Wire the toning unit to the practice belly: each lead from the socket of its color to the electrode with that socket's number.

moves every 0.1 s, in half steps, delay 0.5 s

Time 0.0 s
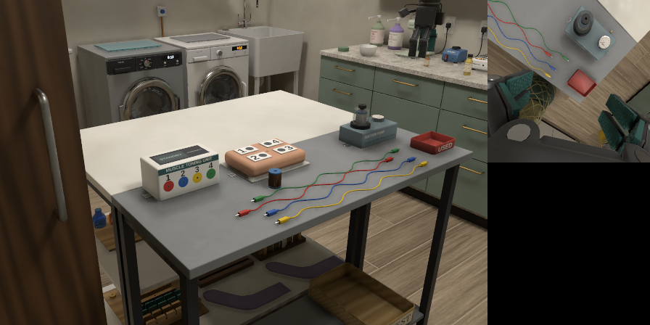C523 R643568630500600499553501585112e711462544

hold
B500500502
B500500509
B500500518
B500500527
R496500497 B500500535
B500500543
B500500551
B500500558
R498500497 B500500564
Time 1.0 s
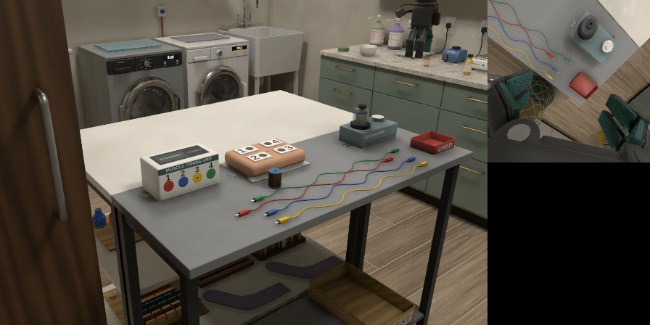C523 R636568626500600499549501587112e708462544

B500500569
B500500574
B500500578
R499498498 B500500581
B500500582
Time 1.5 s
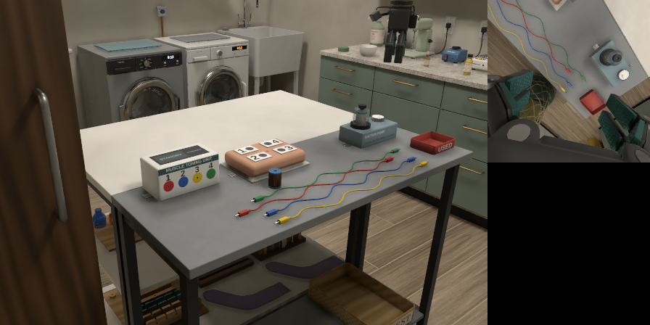C523 R609568604500600499531501595112e696462538

B500500583
B500500583
B500500582
B500500580
B500500577
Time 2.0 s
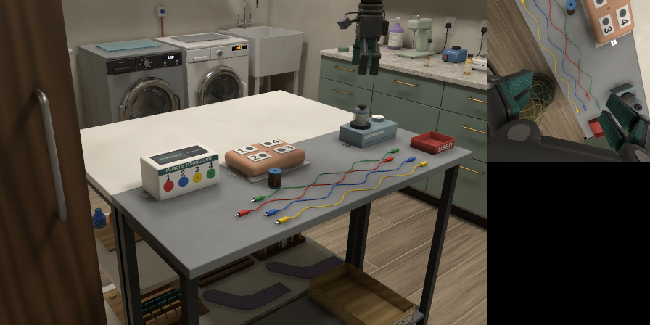C523 R578568564500600499502501600112e681462526

B500500573
B500500568
B500500562
R501500502 B500500556
B500500549
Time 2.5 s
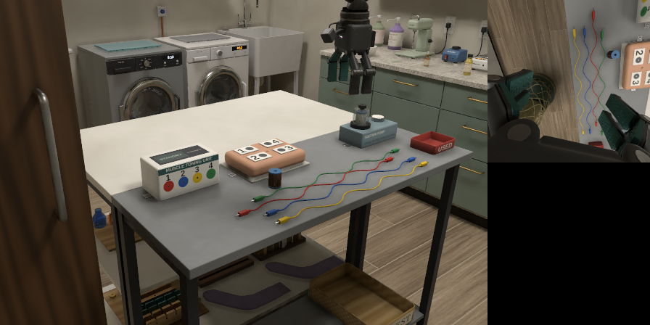C523 R560568515500600500472500596112e669462509

B500500541
R501498502 B500500533
B500500525
R501500502 B500500516
R500500504
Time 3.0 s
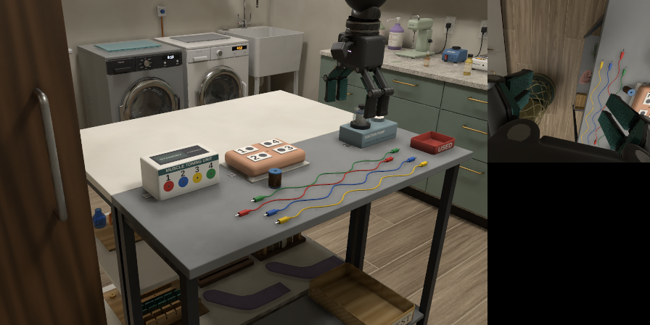C523 R556568476500600500451500587112e664462495

B504500501
B510500499
B518500500
B526500500
B534500500
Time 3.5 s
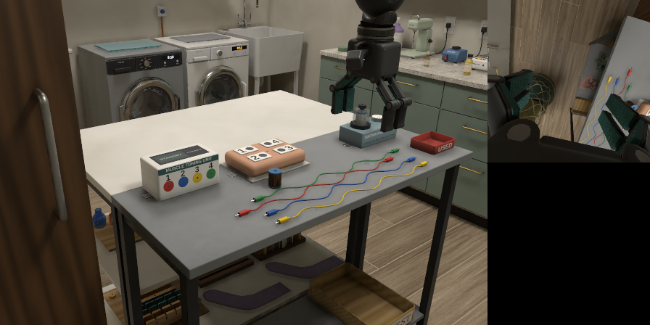C523 R557568462500600500444500583112e664462490

B541500500
B548500500
B554500500
B559500501
B564500501
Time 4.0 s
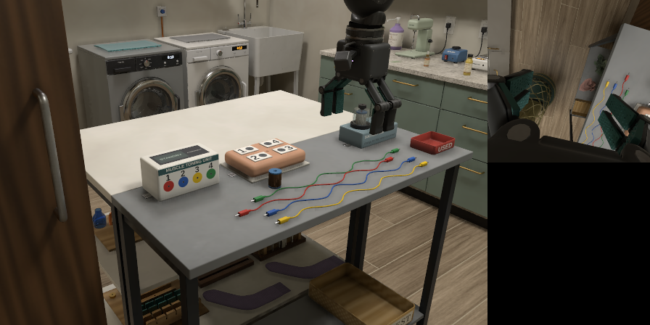C523 R548568457500600500444501583112e654462484

B567500501
B570500501
B571500501
B572500500
B572500501
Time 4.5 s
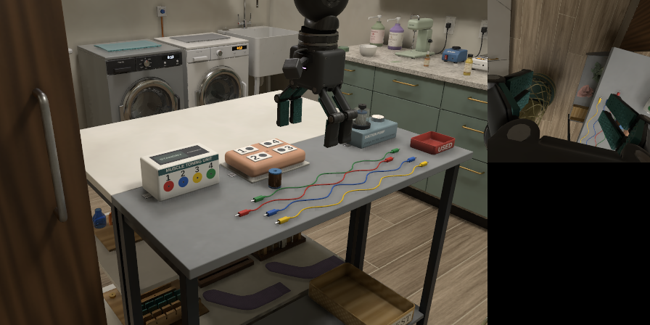C523 R524568440500600500444501583112e630462468

B571500501
B569500501
B566500501
B562500501
B558500500
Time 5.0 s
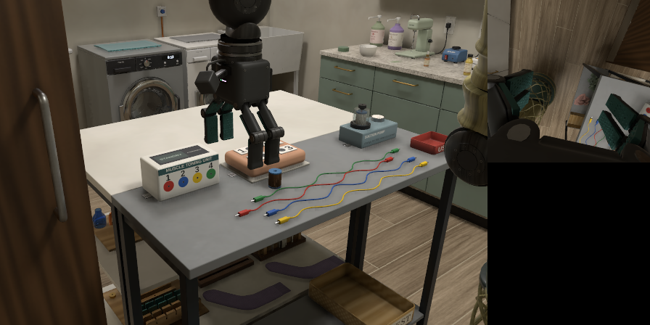C523 R492568418500600500444501583112e598462446

B552500500
B546500501
B539500501
B532500500
B524500500
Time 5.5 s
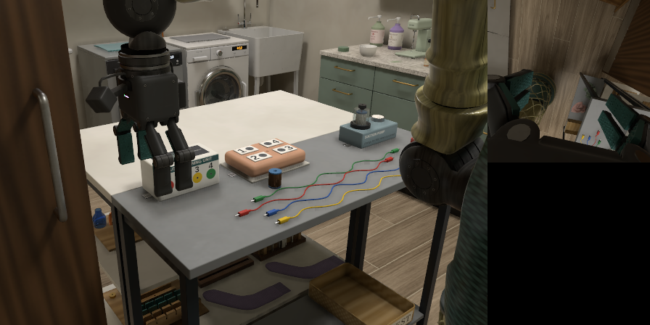C523 R461568397501600500444501583112e569462427

B516500500
B508500500
B502500497
B499500491
B499500481
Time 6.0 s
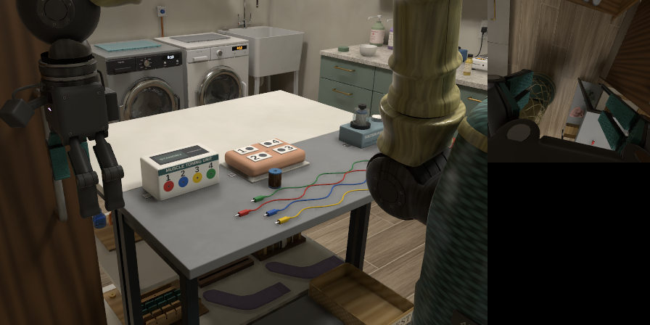C523 R447568387501600500444501583112e553462416

B500500472
R499500503 B500500464
B500500456
B500500448
R501500502 B500500442
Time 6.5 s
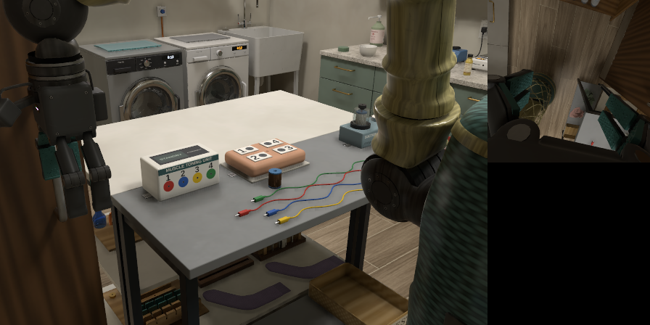C523 R445568393500600500447500585112e552462416

B500500436
B500500430
B500500426
R503498501 B500500422
B500500419
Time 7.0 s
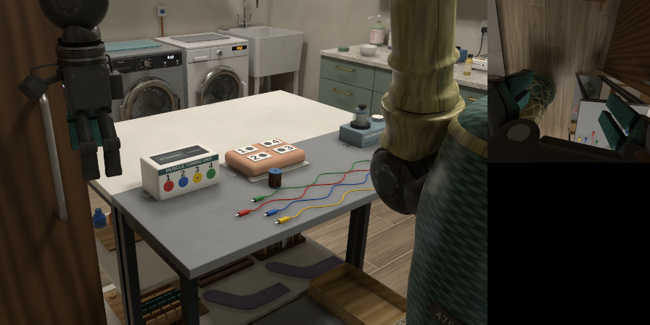C523 R445568421500600500461501592112e554462428

B500500417
B500500417
B500500417
B500500418
B500500420
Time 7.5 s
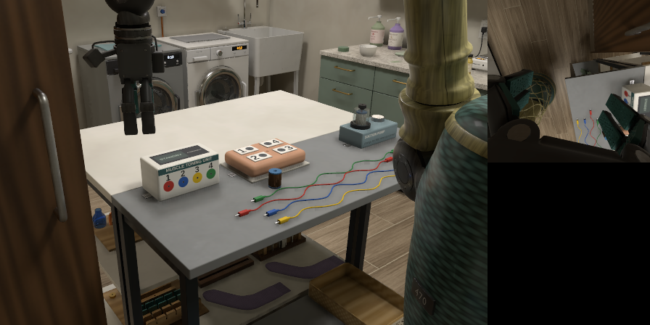C523 R456568468500600499488501599112e563462444

B500500424
B500500428
B500500432
B500500437
B500500444
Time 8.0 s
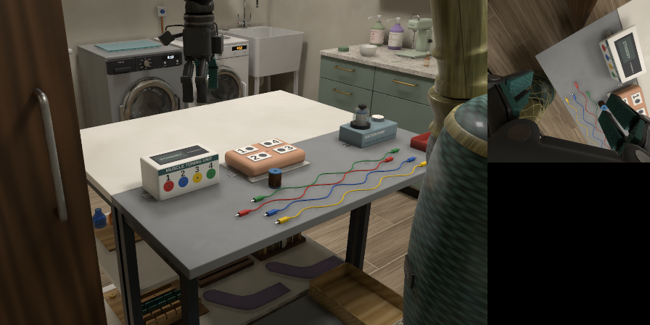C523 R483568514500600499519501598112e578462459

R499500498 B500500452
B500500459
B500500467
R497500499 B500500476
R496500497 B500500485
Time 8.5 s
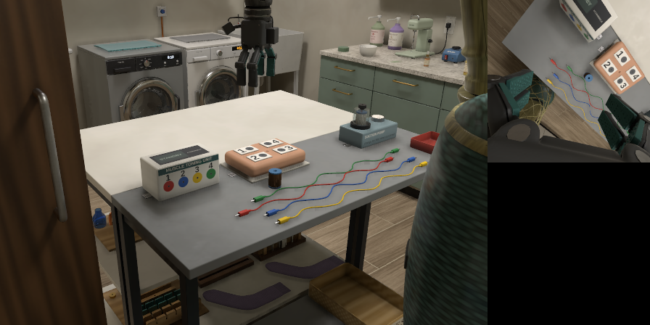C523 R514568544500600499542501591112e592462467

R495500496 B500500493
hold
hold
hold
R495522496500490500460
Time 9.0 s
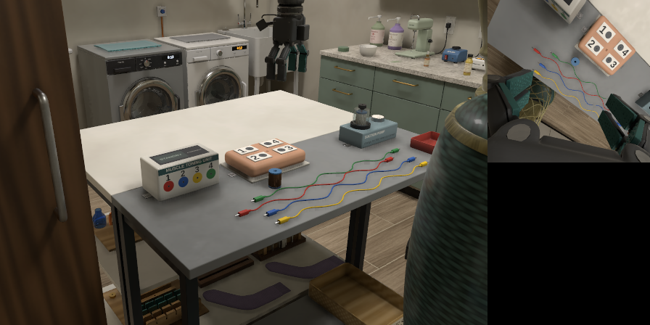C523 R529568554500600499552501585112e599462469

R488544491500478500460
R482564489500468500460
R481572487500464500460
R482578485500462500469
R480578486500460500500
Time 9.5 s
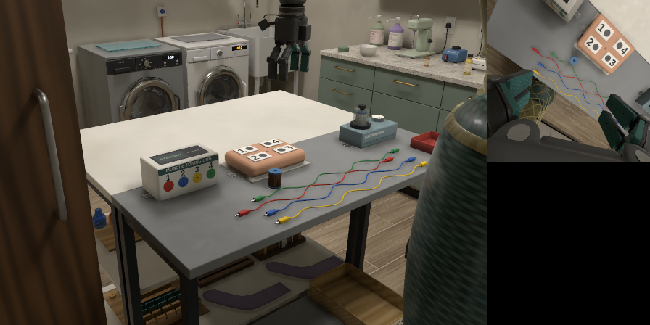C523 R529570554500600499550501587110e599462470

R480578486500460500500
R481578487501460502500
R481576487501462502500
R483578486500462500500e472522548
R482578485500462500500e467524548
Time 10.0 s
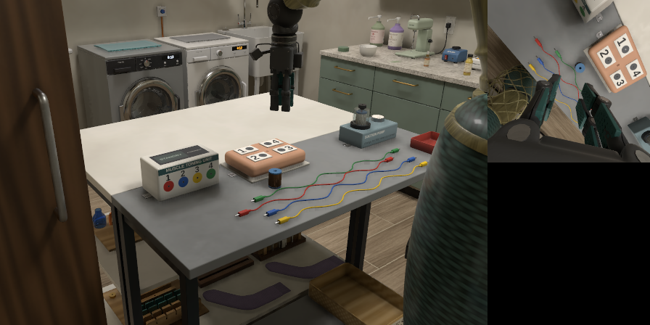C523 R524589550500600499519501598039e596464483

R481578487500462500500e469526552
R483578486500460500500e468528553
R486580487500460500500e464532550
R483578486499462503500e465534547
R484572488499464503500e465536545
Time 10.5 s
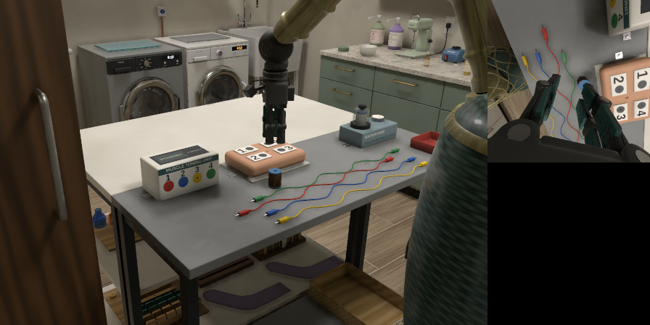C523 R519610547501600500482500598039e589470496

R488560491500472500500e469530534
R491544492500480500500
R493524495
hold
hold
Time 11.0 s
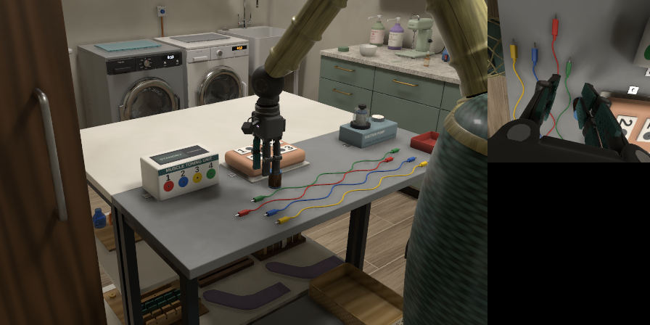C523 R515631544500600500449500586039e579479510

R502498499
hold
hold
R503514496500498500484
R503528494
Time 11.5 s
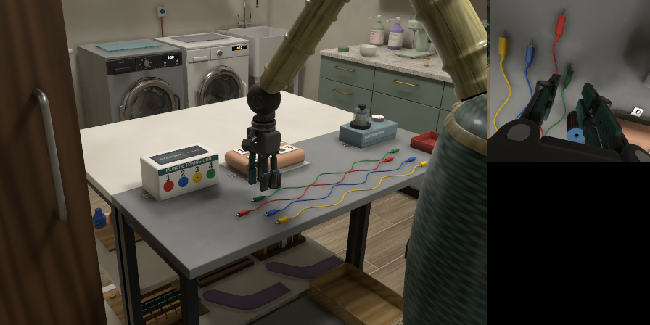C523 R513637543500600500441500581039e576482513

R502538495
R503540496501500502500
R503532498
R502518499
hold
R499502498
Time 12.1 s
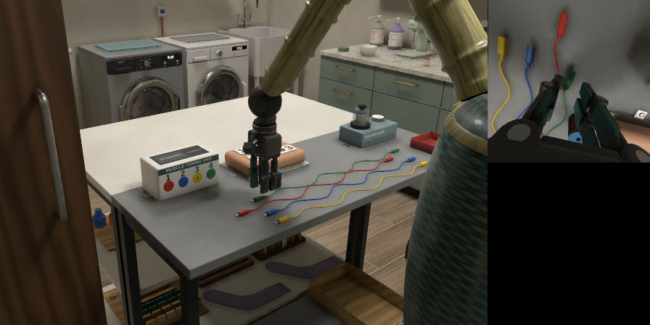C523 R514641542500600500440500580023e573484515

R501500497500500500476
hold
hold
hold
R498496501500502500500
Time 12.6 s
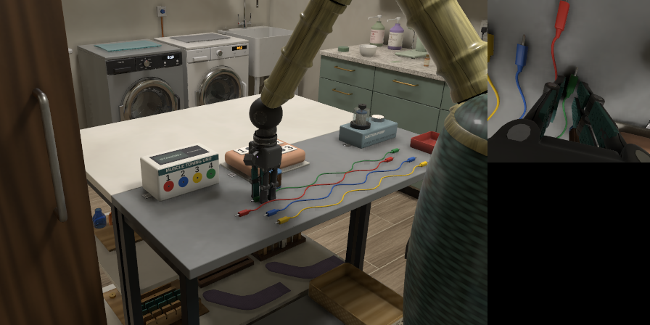C523 R514647542499600500441500580023e570487516

R497482499500506500500
R495470498500514500500
R493466499500524500500
R491470500500534500500
R488474500500538500500
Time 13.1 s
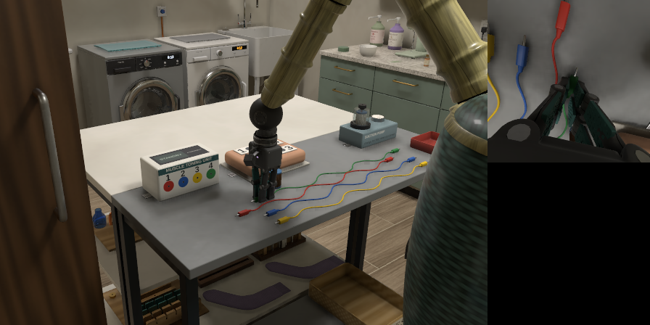C523 R514647542499600500441500580011e570487516

R487474498502540499500
R485476497502540499500
R480478497500538500500
R478482498500538500500
R477486499500538500500
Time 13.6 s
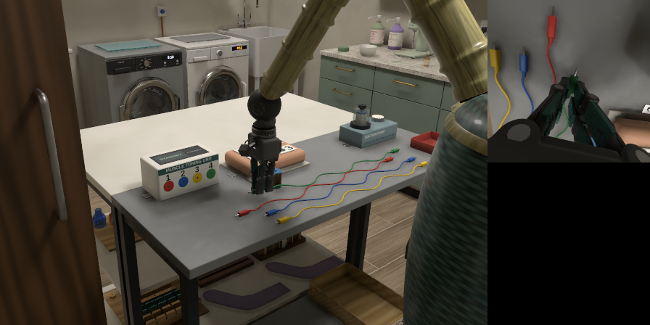C523 R512640542499600500459500591011e571483509

R471488498500540500500
R471492498500540500500
R473494501500538500500
R473496501501538502500
R473500501501538502500e465514467
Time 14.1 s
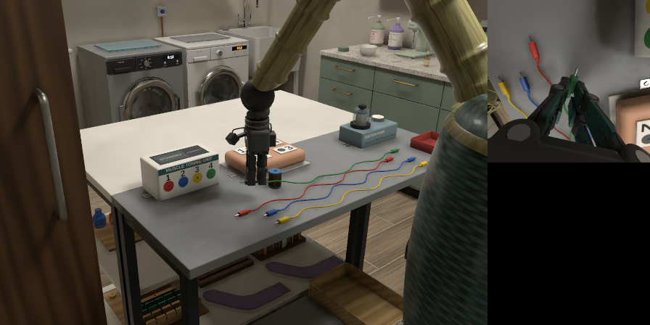C523 R508635542500600500494500600011e566482499

R472502504500538500500
R472504507500540500500
R472506507501540502500
R477508508501538502500
R477510508500538500500
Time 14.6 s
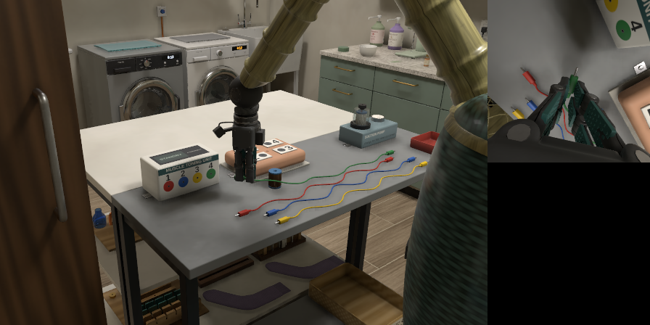C523 R500633542500600500531500595011e558484490

R478512510500538500500
R484516512500536500500
R486516512501526502500
R490516510501516502500e487514510
R495510507500508500500e495508512
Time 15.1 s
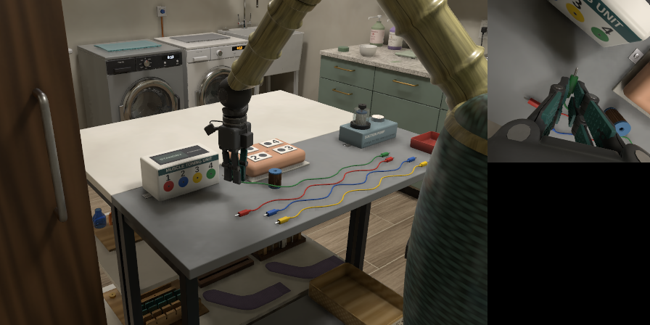C523 R493634544500600500563500578011e549490484

R497502504500504500500e499502507
hold
hold
hold
hold
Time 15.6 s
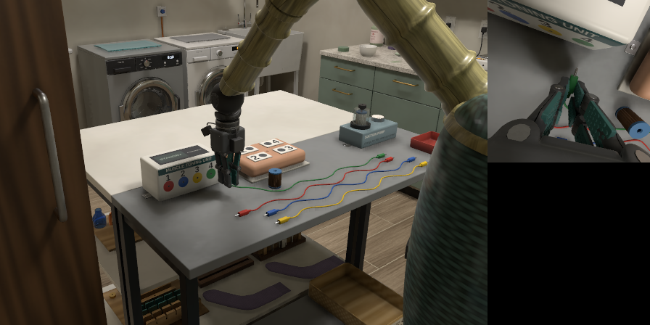C523 R489639547500600500580500560011e544494485

hold
R502498499
hold
hold
R500500500
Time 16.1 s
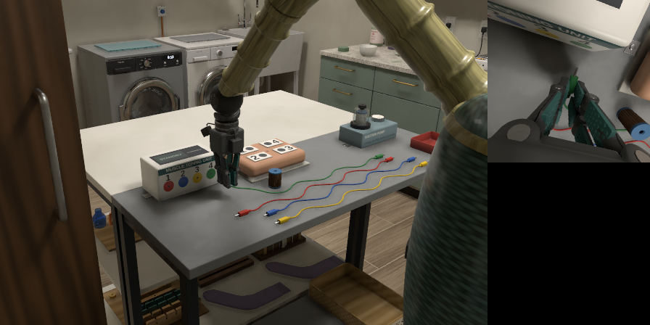C523 R489639547500600500580500559011e544494485

hold
R495500503
R485498511
R477498515
R476500518
R481500515
R487498514
R492498511
R493500508
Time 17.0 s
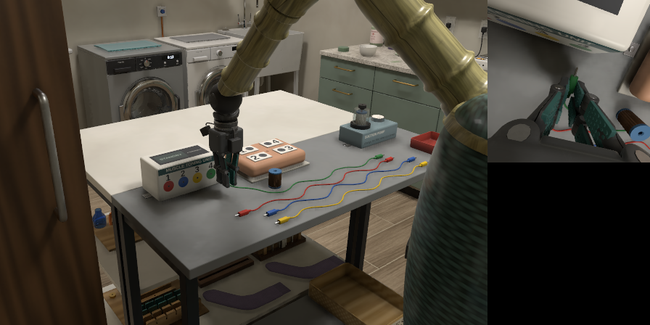C523 R487638549500600500580500559011e543496486

R494500506
hold
R500498500500500500500
hold
hold
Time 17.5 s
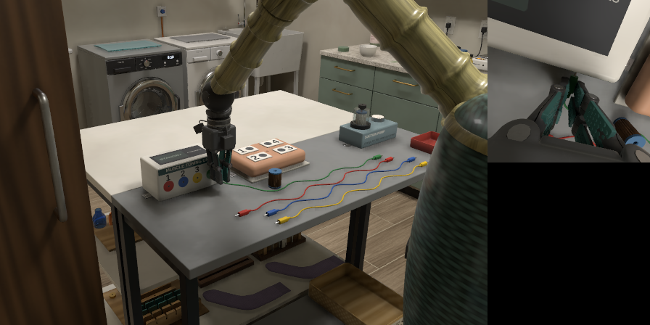C523 R483638553500600500581500559011e541498488

R494498506
R489498513
R485500518
R485500518
hold
R492500509
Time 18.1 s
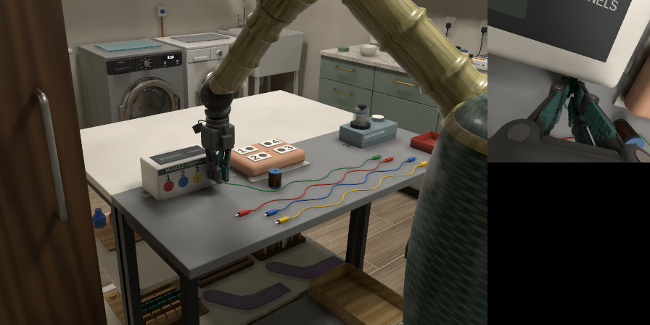C523 R483638554501600500581500559011e541498489

hold
hold
R497500502
R501500497
R503498496
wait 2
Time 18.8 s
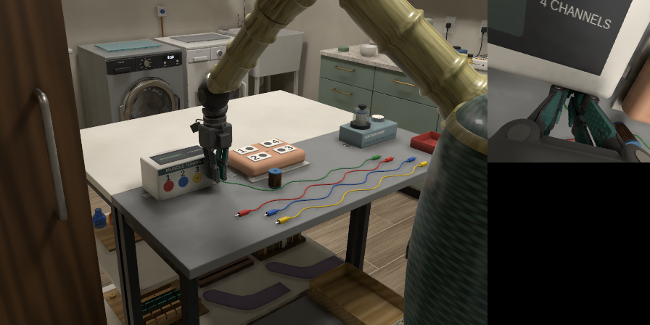C523 R481638555501600499581500559011e540500491

R500498500
hold
hold
hold
R501498497500500500513
hold
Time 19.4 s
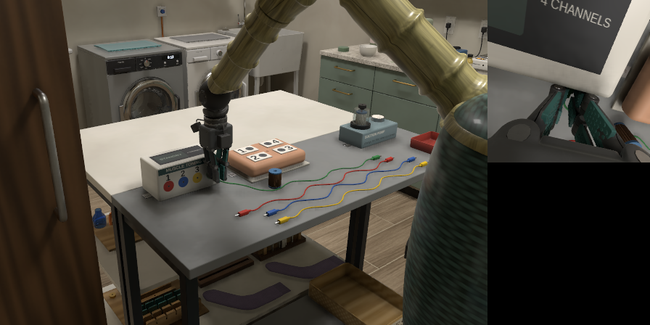C523 R481639555500600500581500559011e540499490

hold
R500500500
R504492495
R514468480
R522454469500492500500
R524462468500476500500
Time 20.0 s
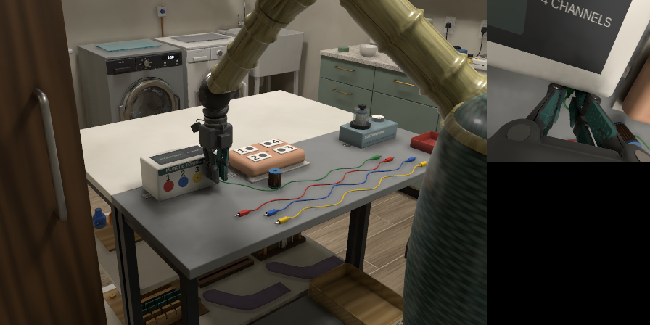C523 R482638555500600500581500559024e540499490

R518480474500466500516
R515490478499462498500
R518492474499460498500
R519492473500460500500
R519496473500460500500
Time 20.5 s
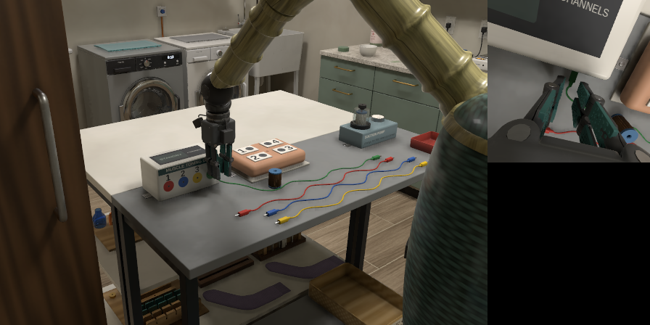C523 R485632551500600500578500563024e546493486

R518498474499460498500
R517500472499460498500
R518500471500462500500
R518500471498462501500
R519500473498460501500
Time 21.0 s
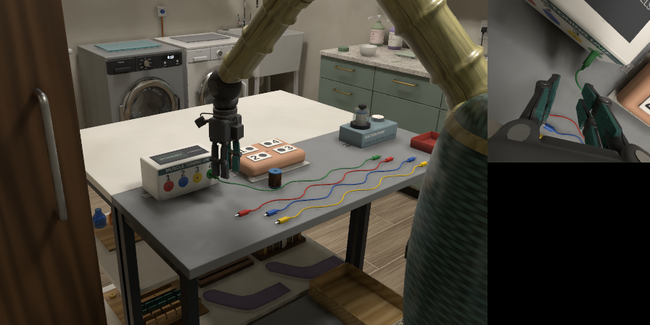C523 R489629544500600500550500586040e554486488

R519502476500460500500
R518502474499462498500e519490505
R518504471499462498500e518490508
R518506471500460500500
R518506474500460500500
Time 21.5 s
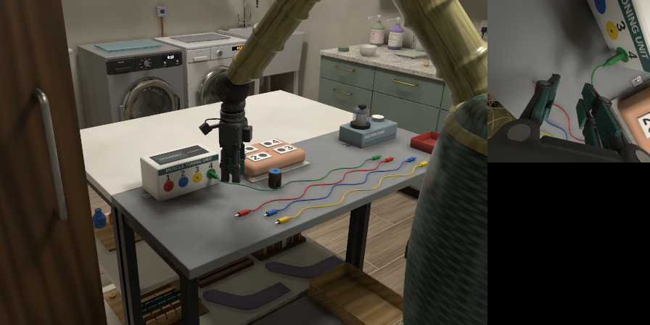C523 R494629536500600500515500599040e562482492

R519508476500462500500
R516512475500462500500
R516516475500460500500
R513518479499464498500
R510520485499472498500
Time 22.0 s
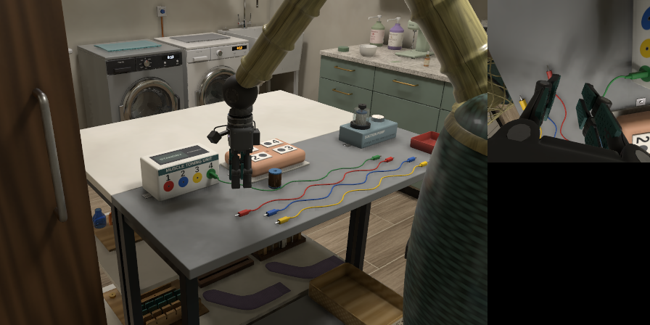C523 R499630529500600500478500598040e567480495

R506516490500482500500
R503510494
hold
hold
hold
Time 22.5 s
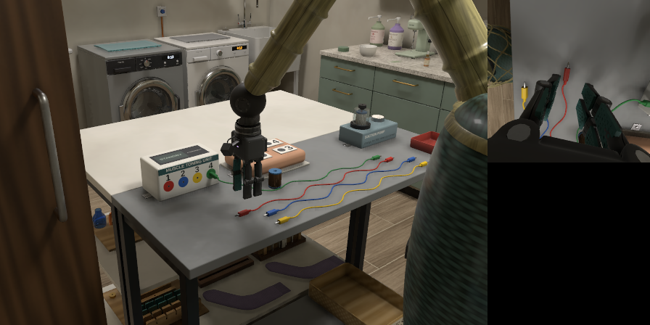C523 R503634523500600500446500584040e569480500

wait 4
R500516500500498500490
R500532500
R500544500
R500544500
R502534499
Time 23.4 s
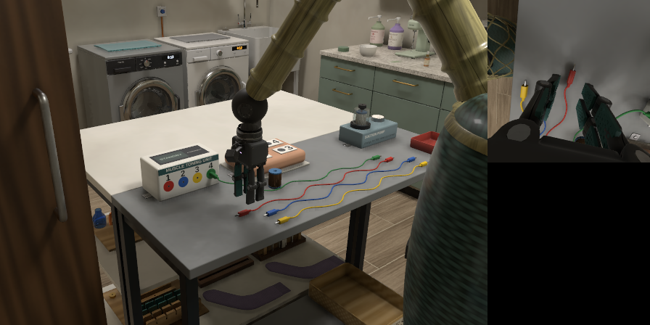C523 R504636522500600500442500581040e569480501

R500520500500498500500
hold
R499500498500500500500
R501498497500500500470
hold
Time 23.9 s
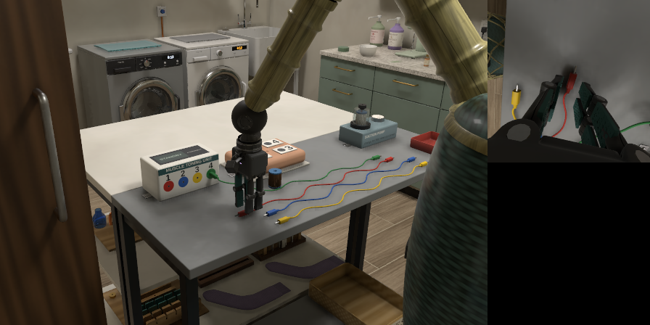C523 R504645522500600500441500581030e562486503

R500500500
hold
R498498501500502500500
R496482500500508500500
R490466499500514500500
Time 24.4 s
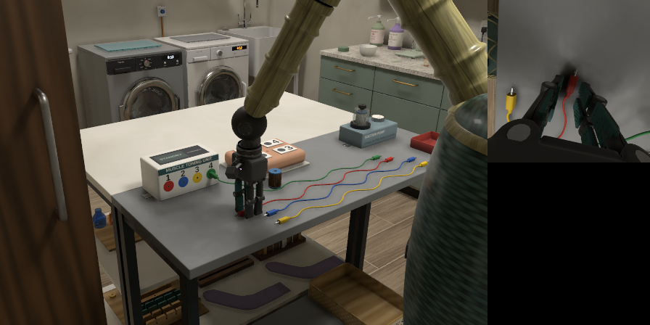C523 R504647522500600500441500580014e562486504

R485460497500524500500
R479464496500534500500
R471470498500538500500
R467474498500540500500
R466480496500540500500
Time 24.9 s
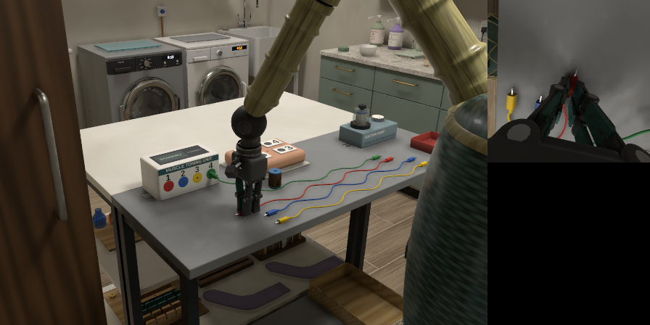C523 R503645522500600500444500583011e563485502

R464482497501538502500e475504456
R462486498501538502500
R460488498500540500500
R460492498500540500500
R461494499500538500500
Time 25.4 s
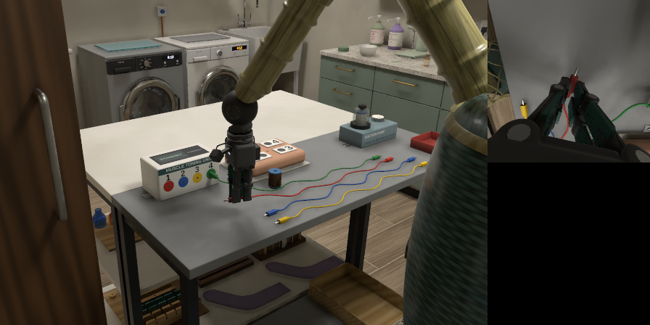C523 R495636522500600500477500597011e561483493

R459496500501538502500
R461496499501538502500
R461498499500540500500e477518488
R460500502500540500500e480518502
R459504505500538500500e481518511
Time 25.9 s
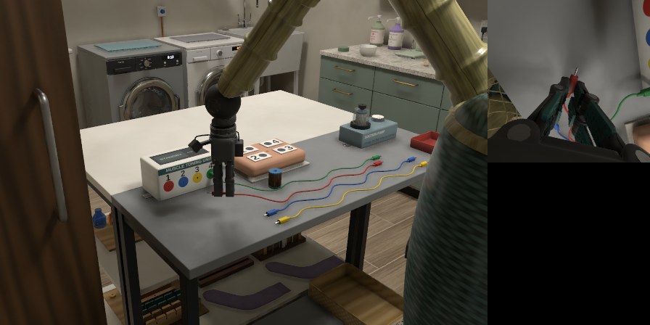C523 R486633521500600500510500600011e553486482

R460504506501538502500e480520509
R462508505501540502500e480520514
R463510507501540502500e479522512
R466514512498538501500e477524513
R470516512498534501500e479524516
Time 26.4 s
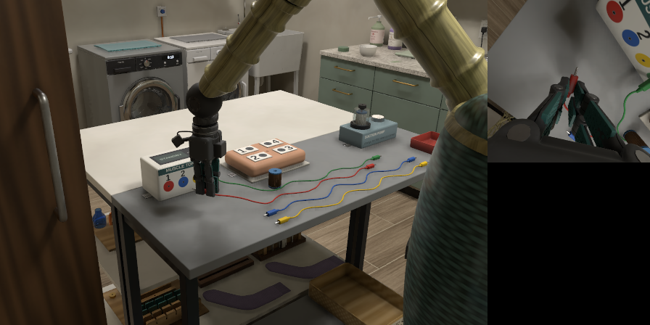C523 R475633522500600500545500589011e547491480

R476518514501526502500e482522513
R484518512501518502500e482520505
R492510507e489512501
R498502501500502500500e497504502
Re498500501
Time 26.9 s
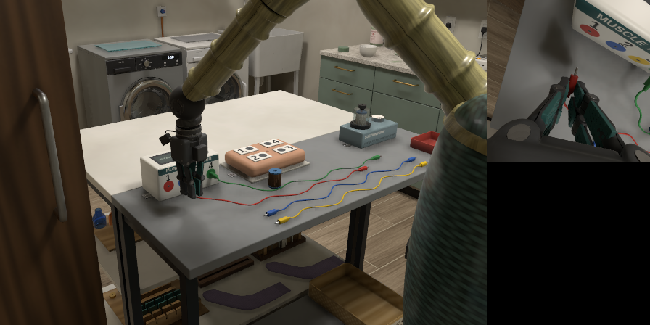C523 R465636524500600500574500568011e541497483

hold
R500500500
hold
R500500500
R491500505
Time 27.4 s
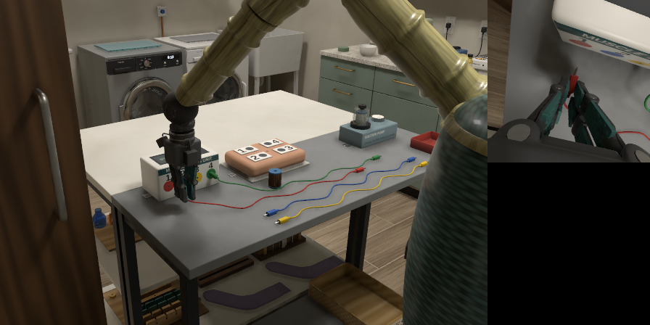C523 R462638527500600500581500559011e539499484

R480498514
R474498519499500498500
R477500520
R480500518
R483498519
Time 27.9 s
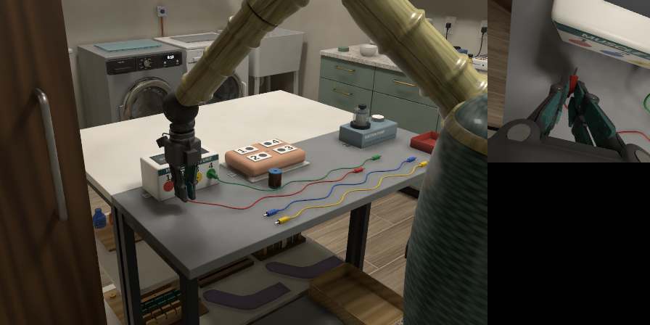C523 R461638527500600500581500559011e538500484

R486498517
R486500517
R484502520
R485500518
R485502518
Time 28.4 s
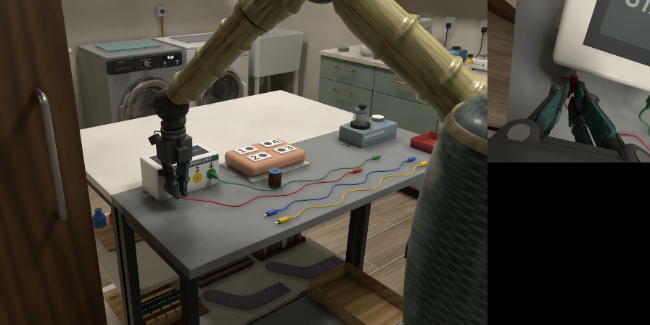C523 R455638532501600499581500559011e535504488

hold
hold
hold
R495502503
R501502497
